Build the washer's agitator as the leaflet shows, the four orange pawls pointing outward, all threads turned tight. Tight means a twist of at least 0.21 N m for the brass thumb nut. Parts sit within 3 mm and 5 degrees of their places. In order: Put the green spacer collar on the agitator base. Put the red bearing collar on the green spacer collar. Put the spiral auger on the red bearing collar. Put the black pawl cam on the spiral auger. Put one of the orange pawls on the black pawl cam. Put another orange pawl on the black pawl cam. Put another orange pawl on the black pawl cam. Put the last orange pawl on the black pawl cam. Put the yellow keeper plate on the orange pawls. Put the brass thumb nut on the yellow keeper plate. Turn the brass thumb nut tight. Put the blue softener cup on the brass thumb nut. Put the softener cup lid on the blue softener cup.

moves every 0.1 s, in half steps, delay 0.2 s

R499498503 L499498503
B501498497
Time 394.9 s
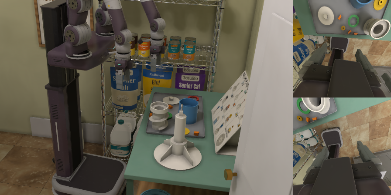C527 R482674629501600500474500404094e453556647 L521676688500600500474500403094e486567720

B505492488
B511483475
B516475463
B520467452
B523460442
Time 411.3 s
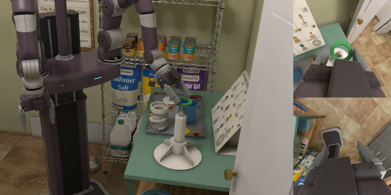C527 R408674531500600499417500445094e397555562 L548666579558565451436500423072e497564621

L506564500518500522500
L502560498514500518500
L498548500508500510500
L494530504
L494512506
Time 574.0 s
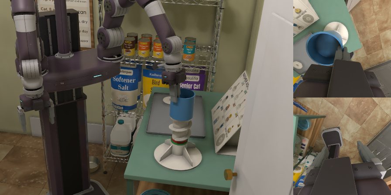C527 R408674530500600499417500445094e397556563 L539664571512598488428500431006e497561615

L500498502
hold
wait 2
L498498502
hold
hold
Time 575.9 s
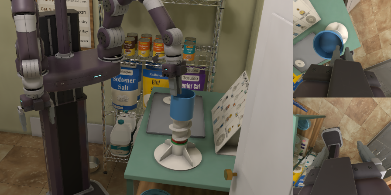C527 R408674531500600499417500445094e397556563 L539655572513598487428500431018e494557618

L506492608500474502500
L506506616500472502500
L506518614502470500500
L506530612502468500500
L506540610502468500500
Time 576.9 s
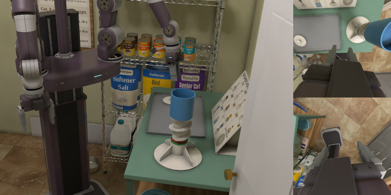C527 R408674531500600499417500445094e397556563 L542663623516598493470498405038e490552639

L504562600502464498500
L504564600502466498500
L502564600502464500500
L502564600502464500500
L500564600502466498500
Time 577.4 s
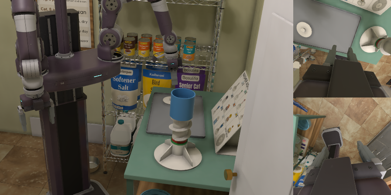C527 R408674531500600499417500445094e397556563 L543678646517599498498499400038e502559647

L500564602502466498500
L500564602502468498500
L500566602502468500500
L498566600502470500500
L498566600504470500500
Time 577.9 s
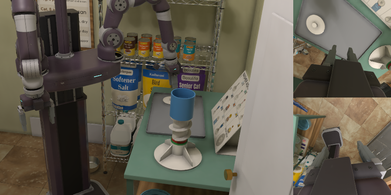C527 R408674531500600499417500445094e397556563 L545696673516599504531499405038e512573661

Re500500498 L498566600504472498500e520564568
L500566598502474498500
L498564596502476500500
L496560590502478500500
L496552570502484498500
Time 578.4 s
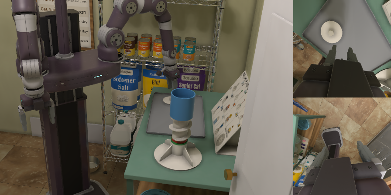C527 R408674531500600499417500445094e397556563 L546713698514599508553499415038e517589679

L498542548502490498500
L496530526502494500500
L496520508
L498510502
L498506500502500498500
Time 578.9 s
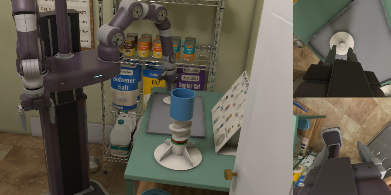C527 R408674531500600499417500445094e397556563 L546724711513599510562499422038e519602690

hold
hold
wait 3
L500498498
L500498496
hold
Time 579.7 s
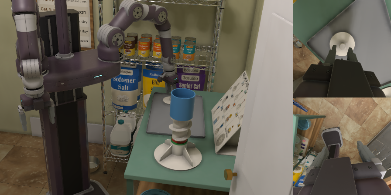C527 R408674531500600499417500445094e397556563 L546726712514598511562500422038e519604690

hold
L498500500
L500516498500502500500
L500532496
L500536496500502500500
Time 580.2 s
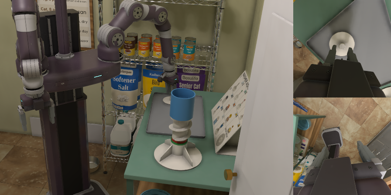C527 R408674531500600499417500445094e397556563 L546726711514598511562500422038e519604690

L500530498
L500520500
L498512498
L498506498
hold
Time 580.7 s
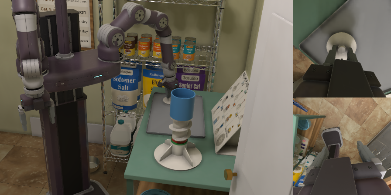C527 R408674531500600499417500445094e397556563 L547734711514599510561500421038e521612691

L498500500
L498500500500500500462
hold
hold
hold
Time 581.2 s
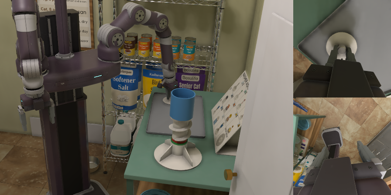C527 R408674531500600499417500445094e397556563 L546735711514599510561500421029e521613691

L500494500
L500474498
L500452494
L498438472500506500500
L498432448500512500500
L498430426500518500500
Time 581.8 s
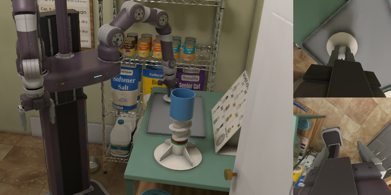C527 R408674531500600499417500445094e397556563 L547729710514598510561500420025e520608690

L500428416498522500500
L500428410498524502500
L502430410498524502500
L502430410498524500500
L502428410498526500500
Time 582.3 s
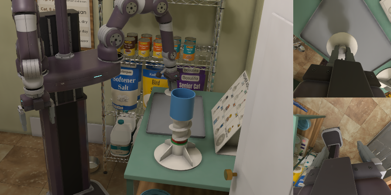C527 R408674531500600499417500445094e397556563 L546711690516598508546500411025e518590677

L500428410498528502500
L500428410498530502500
L500428410500530502500
L502426408500530500500
L500428408498530500500
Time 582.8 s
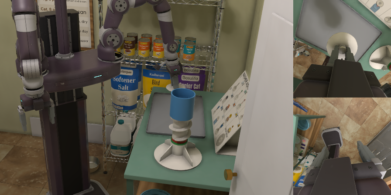C527 R408674531500600499417500445094e397556563 L546693668517598504523500403025e512573661

L498428408498530502500
L498428410498532502500
L498428410498532500500
L498430410498532500500
L498430408498530502500
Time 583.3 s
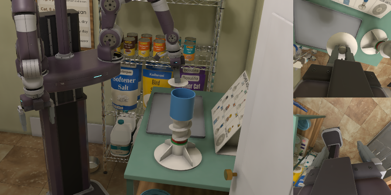C527 R408674531500600499417500445094e397556563 L547674645518598500496501400025e501560647

L500432406498530502500
L500436406498532502500
L498442404496532502500
L498446400496532500500
L498454396498530500500
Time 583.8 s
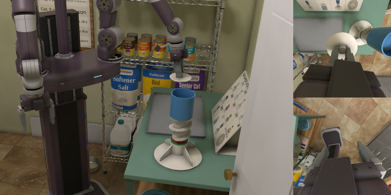C527 R408674531500600499417500445094e397556563 L547659624517598496471501404025e490553640

L498464394498530500500
L498478390498530502500
L498490390498528502500
L498502400498524500500
L498510418498520500500
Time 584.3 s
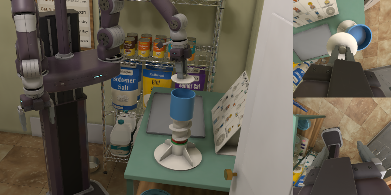C527 R408674531500600499417500445094e397556563 L547648594514599491445500417025e490553632

L496516452
L498516482
L498510498
hold
hold
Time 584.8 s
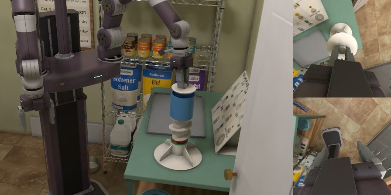C527 R408674530500600499417500445094e397556563 L547652580513599489436500423025e495557623

hold
hold
hold
L498498504
hold
L498498504
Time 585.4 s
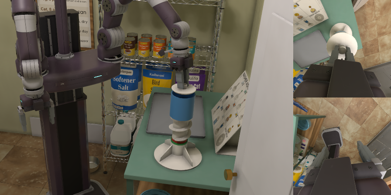C527 R408674530500600499417500445094e397556563 L547652580513599489436500423025e495557623

hold
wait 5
L500500502
L500506502
L500510502
L498510500
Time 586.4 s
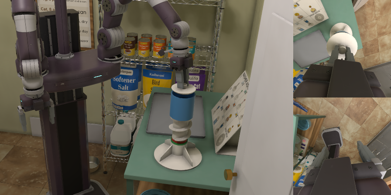C527 R408674531500600499417500445094e397556563 L547652580513599489436500423025e495557623

L498508500498500498500
L498508502
L500508502
L498510502
L498510502
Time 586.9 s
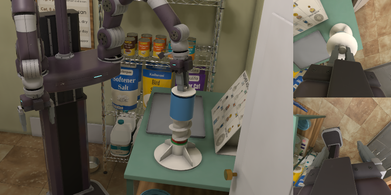C527 R408674531500600499417500445094e397556563 L547655580514598488436500423025e496558622

L498510502
L498506502
hold
L500502502500500500500
hold
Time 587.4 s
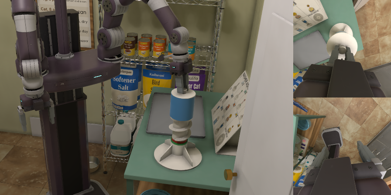C527 R408674531500600499417500445094e397556563 L547657580514598488436500423025e497559622

hold
L500498502
hold
hold
hold
L498498502500500500513
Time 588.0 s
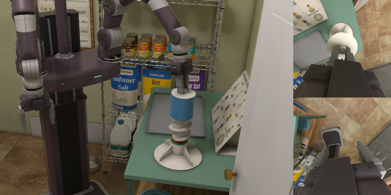C527 R408674531500600499417500445094e397556563 L547657580513598489436500423025e497559621

hold
hold
hold
L498494502
L498476502
L492458506500500500522
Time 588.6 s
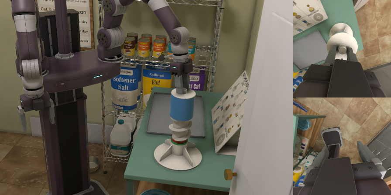C527 R408674531500600499417500445094e397556563 L547657580513598489436500423038e497559621

L470456526
L446466546
L428480560
L424490564
L436496554
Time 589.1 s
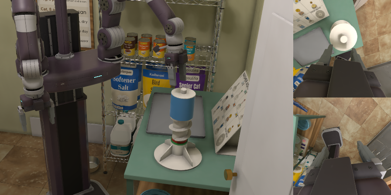C527 R408674531500600499417500445094e397556563 L540649586514598488436500423060e490554627

L452498540e464482530
Re502498498 L468498526e480484516
L482498516
L490500510
L494500508
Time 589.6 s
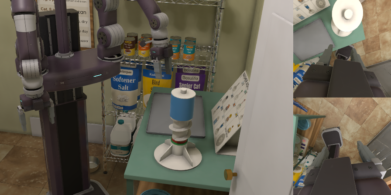C527 R408674531500600499417500445094e397556562 L527648596514598488436500423060e478548637

hold
L498498502
hold
hold
hold
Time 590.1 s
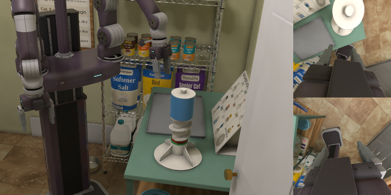C527 R408674531500600499417500445094e397556562 L526648598513598489436500423060e477547638

hold
hold
hold
hold
hold
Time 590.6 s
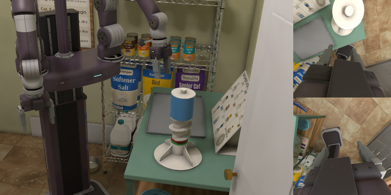C527 R408674531500600499417500445094e397556562 L526648598513598489436500423060e477547638

done
